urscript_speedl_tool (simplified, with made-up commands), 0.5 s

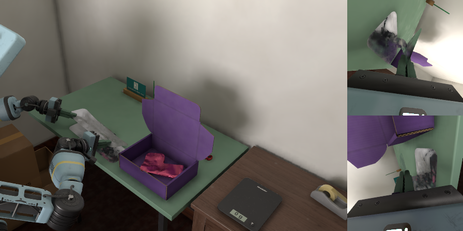R -239 918 1120, 65 36 67, -24 93 -27, 2. L -432 921 1318, 96 25 -7, 26 -93 25, 2. Base. Camera 1000, 3 56 83, 100 -5 0

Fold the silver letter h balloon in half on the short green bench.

right: speedl(in_tool([-0.002, 0.062, -0.009, -0.22, -0.01, 0.01]), a=5)
right: rq_move(245)
left: speedl(in_tool([-0.007, -0.064, -0.005, 0.14, -0.01, -0.16]), a=5)
left: rq_move(248)
set_base([0.000, 0.000, 0.000])
